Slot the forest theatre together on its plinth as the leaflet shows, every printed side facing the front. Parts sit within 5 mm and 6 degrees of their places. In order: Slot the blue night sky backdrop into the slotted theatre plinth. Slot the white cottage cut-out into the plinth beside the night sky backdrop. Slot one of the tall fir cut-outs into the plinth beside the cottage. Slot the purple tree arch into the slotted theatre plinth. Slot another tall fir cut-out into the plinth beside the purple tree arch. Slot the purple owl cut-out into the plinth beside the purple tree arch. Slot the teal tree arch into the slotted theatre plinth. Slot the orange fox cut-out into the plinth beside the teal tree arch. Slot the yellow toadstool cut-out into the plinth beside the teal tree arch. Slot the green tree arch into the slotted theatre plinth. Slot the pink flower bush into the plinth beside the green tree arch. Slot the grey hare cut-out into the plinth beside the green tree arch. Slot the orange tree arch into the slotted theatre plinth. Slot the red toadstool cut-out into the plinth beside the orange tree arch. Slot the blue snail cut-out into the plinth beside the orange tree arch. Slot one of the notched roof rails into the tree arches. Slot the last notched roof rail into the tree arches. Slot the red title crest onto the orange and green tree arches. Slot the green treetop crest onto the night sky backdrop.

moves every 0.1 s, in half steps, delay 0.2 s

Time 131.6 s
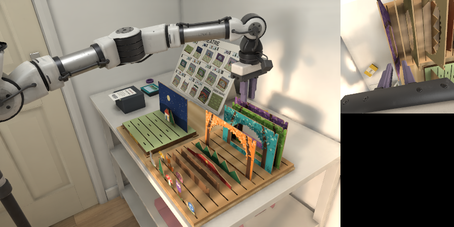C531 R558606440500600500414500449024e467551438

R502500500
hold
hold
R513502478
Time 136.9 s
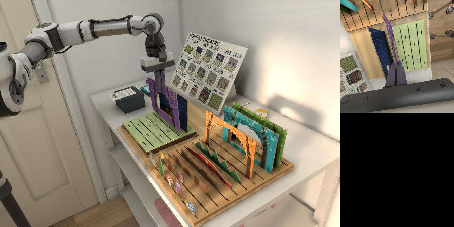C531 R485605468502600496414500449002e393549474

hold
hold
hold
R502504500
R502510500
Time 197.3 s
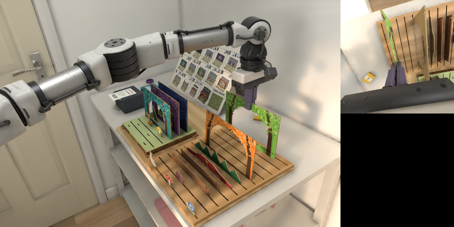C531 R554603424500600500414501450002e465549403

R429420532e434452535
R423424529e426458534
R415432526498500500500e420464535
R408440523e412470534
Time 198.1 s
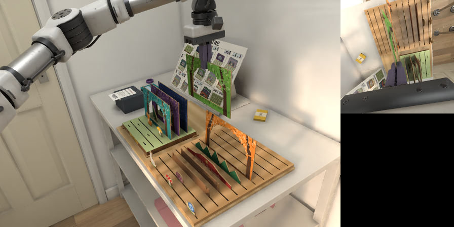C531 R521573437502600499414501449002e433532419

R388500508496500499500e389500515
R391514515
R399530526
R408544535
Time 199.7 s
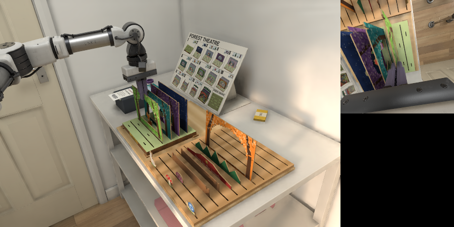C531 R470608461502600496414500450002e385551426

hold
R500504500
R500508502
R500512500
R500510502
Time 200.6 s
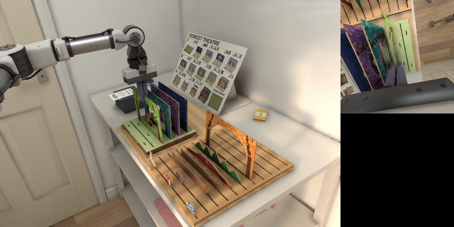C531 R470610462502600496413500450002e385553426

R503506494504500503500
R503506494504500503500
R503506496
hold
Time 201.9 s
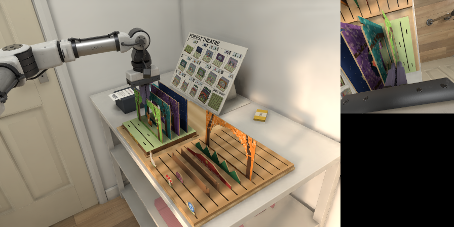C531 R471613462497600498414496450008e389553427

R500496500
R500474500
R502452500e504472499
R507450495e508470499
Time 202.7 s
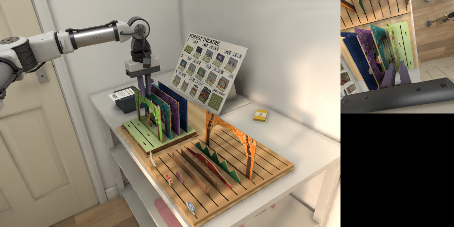C531 R472603460497600498414496449013e389548427

R536502443505466491500
R536502445506464489500
R534502444504464486500e496500499
R534504442504464486500e496498499
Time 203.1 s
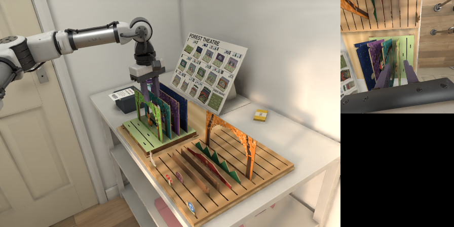C531 R479603448503600501426503433040e389547427

R534506444504462486500e500498500
R536508445502462486500e504500501
R534510444500464486500e508502501
R532514444500464486500
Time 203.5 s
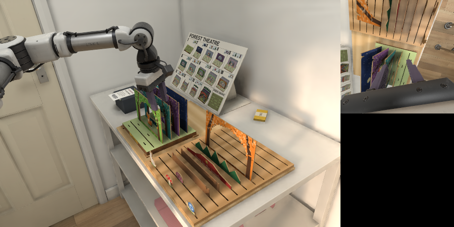C531 R487604436512599507447512416047e388547426

R532520444500464484500
R530526446500464484500
R524532447498464484500
R517536450498464484500
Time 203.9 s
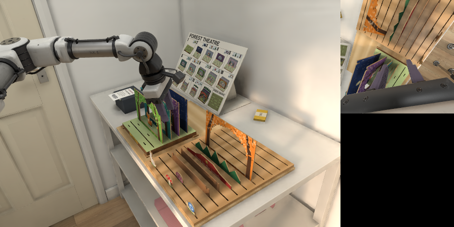C531 R493607424520597511472517405047e390549427

R511538449496466483500e500522502
R507540450496466483500
R503542450497466481500
R499540449495466481500
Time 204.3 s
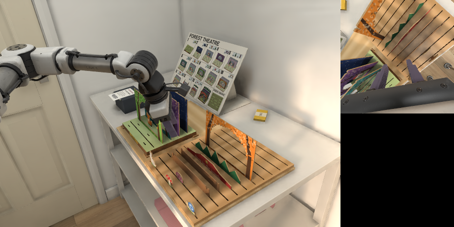C531 R496615414528595515499516401047e391553427

R497540449495466481500
R495540451495466481500
R495542451493466481500
R495542453493468481500
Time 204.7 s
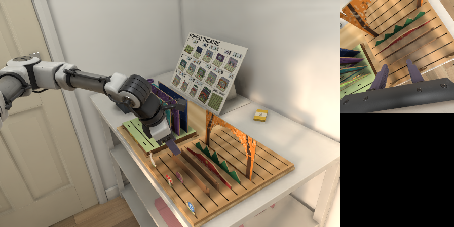C531 R496623403536591520525511404047e391562428

R496542455492470483500
R498540459494478487500
R499538465497488492500
R499524480
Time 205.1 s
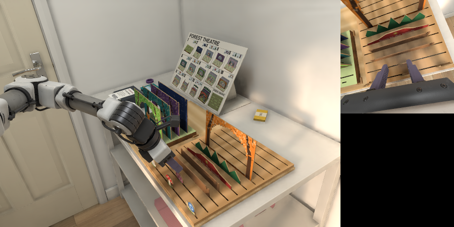C531 R495632393543587524547501412047e391575426

hold
hold
hold
R506512503e504500501
R511524508e508504499
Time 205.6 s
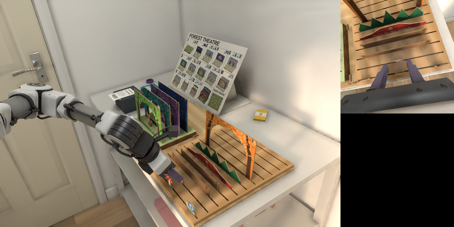C531 R495636389544586525550500413047e392582425

R513526508
R509520507
R507516505
R507514505
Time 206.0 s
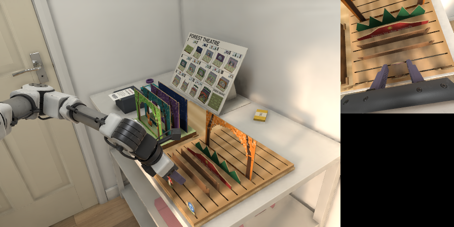C531 R497640390544586525550500413047e394583425

R506510503
R502504500
hold
R500500500498500500460
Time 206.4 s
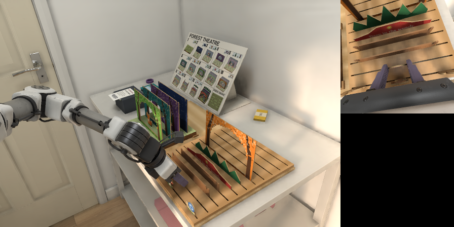C531 R498642391544586525550500413047e394584424

R500500500498500500460
R500500500500500500460
R500500500500500500462
R500498500
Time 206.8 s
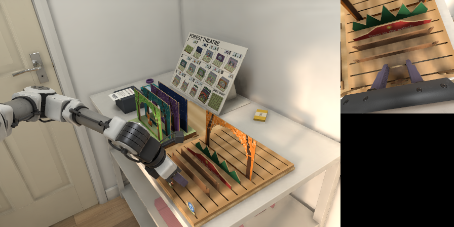C531 R498642391544586524550499413038e394584424

R500484500
R498470502
R492466515
R483472532e471470502
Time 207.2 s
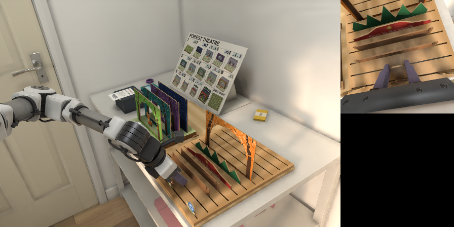C531 R498641391544586524550499413037e394584424

R471476559502500500500e448464499
R462478581504500503500e430458496
R452478596504500503500e419456488
R447480600504500503500e420460483
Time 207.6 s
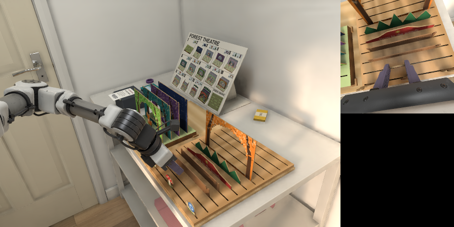C531 R495635398544586525550500413037e388578425

R444486599506498503500e424464479
R440492598506498503500e429466476
R438496596506500503500e431466474
R436500596504500503500e437474471
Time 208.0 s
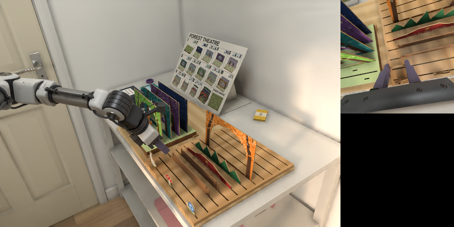C531 R485631418542586528550503413037e371570422

R440504598504500503500e449476475
R443506601506500503500
R447510602506500503500
R453510602506500503500e481492489
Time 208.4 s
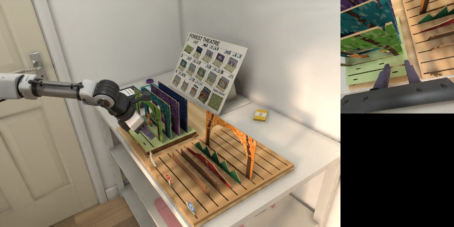C531 R472631439541586530550507414037e358563416

R457514601e496492497
R462514594504500503500e500498500
R473514573e504500503
R485514550
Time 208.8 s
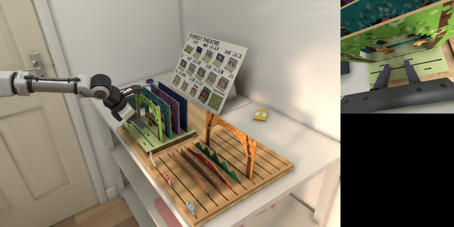C531 R462634461539586533550511414037e354562414

R494508525
hold
hold
hold
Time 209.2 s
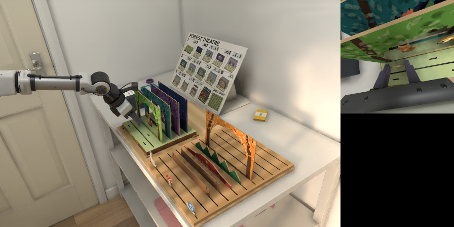C531 R459636472539586534549512414037e356562415

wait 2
R500504500
R500508500498500500500
R500510500
R500508500
R503506496
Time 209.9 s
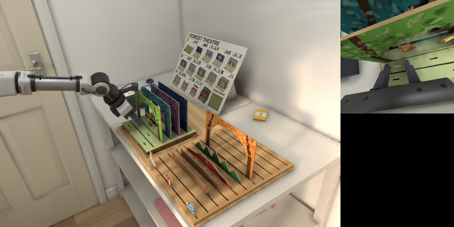C531 R459637472539586534549512414037e356563415

R505506495498500498500
R505506495493500495500
R502508498485500492500
R500510500483500492500
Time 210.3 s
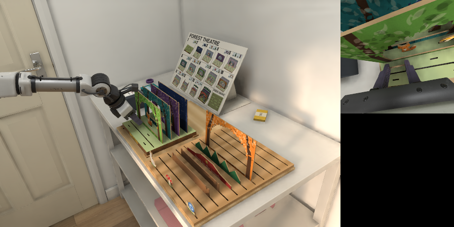C531 R459638472539585534550511414037e356564415

R500510502487500492500
R500510500
hold
hold
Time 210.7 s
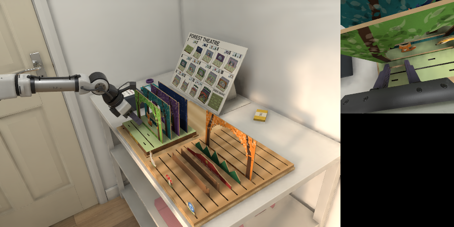C531 R459638472544586526550500413037e355566414

R500502500
R500494500500500502500
R500490500511500510500e503474505
R500490500520500513500e507466507
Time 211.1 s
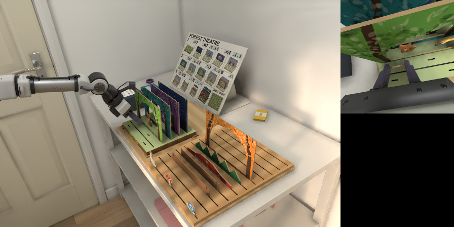C531 R459638472545586525550499414037e355566414

R500494500517500510500
hold
hold
hold
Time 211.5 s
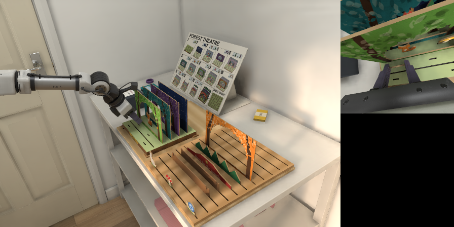C531 R459636472539586534550511414037e356561415

R502500500
R504500503
R504504503
R502508500
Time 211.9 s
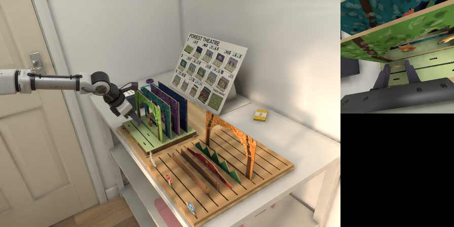C531 R459636472539586534550511414037e356561415

R500510500
R500508500
R503506496
R503504494498500498500
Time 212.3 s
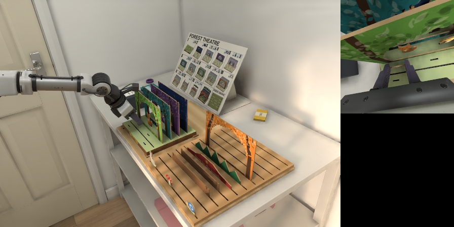C531 R459638472539586534550511414037e356562415

R503502496493500495500
R500502500485500492500
R500504502485500490500
R500506502489500492500
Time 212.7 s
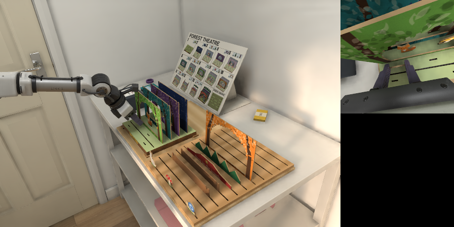C531 R459638472540586531550508414037e356563415

R500504500495500495500
hold
hold
R500506500
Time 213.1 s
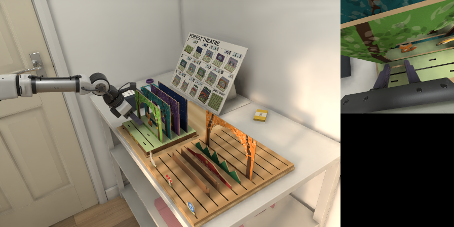C531 R459639472545586525550499414037e355566414

R500512500498500500510
R500510500498500500506
hold
hold
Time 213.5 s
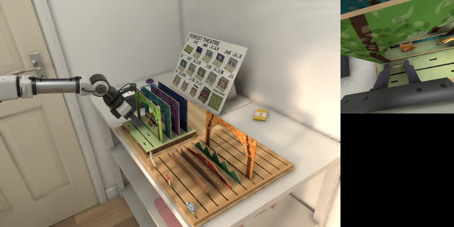C531 R459640472545586525550499414037e355567414

hold
hold
R498496500
R491482495e489480494
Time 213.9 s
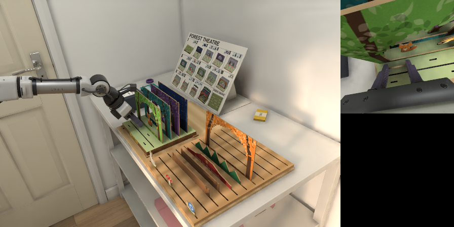C531 R459640472545586525550499414043e355567414

R482464485
R487456466
R497458447
R507464424
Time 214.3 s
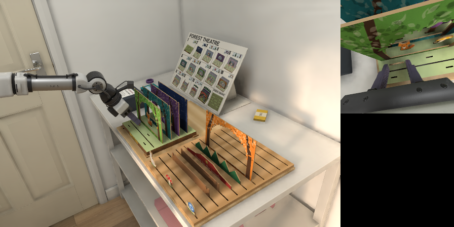C531 R457636470545586525550499414043e353564413

R510468404e478468483
R511480391
R510492386
R512504385
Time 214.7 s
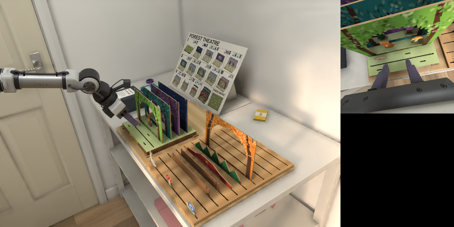C531 R458628453545586525550499414043e348558409

R516508387500502502500
R528510389
R537512394500500500500e531530523
R548518404e548536535
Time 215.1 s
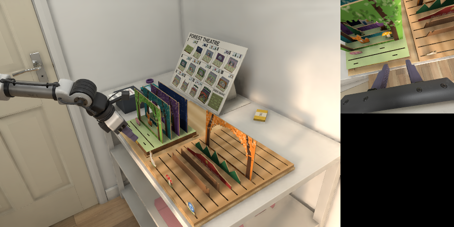C531 R460628429544586525550499413043e345559407

R554522419
R550528445
R539534469
R520524489
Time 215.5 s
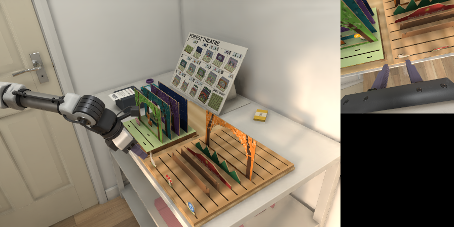C531 R469631412545586525550499414043e354567413

hold
hold
R500500502
R502502502
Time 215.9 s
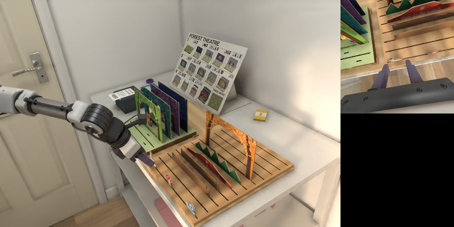C531 R474636407545586525550499413043e360573416

R507512505
R511522506
R511524506
R509520505
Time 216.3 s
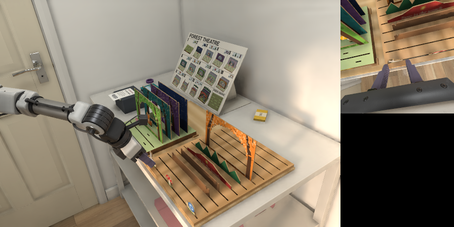C531 R475638408545586525550499413043e361573416

R509518505
R507514505
R504508503
hold
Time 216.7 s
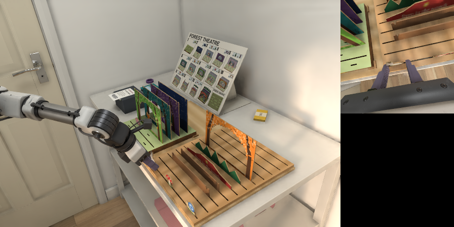C531 R477642409545586525550499413043e363577417

hold
R500500500500500500460
R500500500500500500460
R500500500500500500460
hold
R500500502500500500467
